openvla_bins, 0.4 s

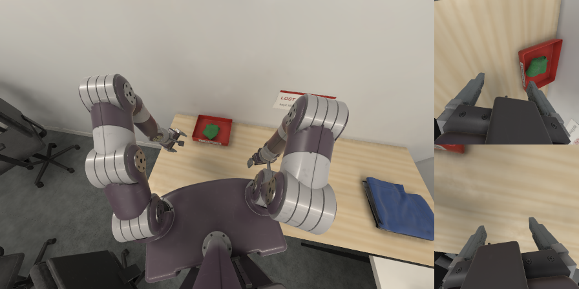R 219 101 767, -1 39 92, 99 -14 7, 94. L -215 -11 821, 22 18 96, 54 -84 4, 94. Base. Camera 1665, 0 -48 -88

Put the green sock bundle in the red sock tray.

done
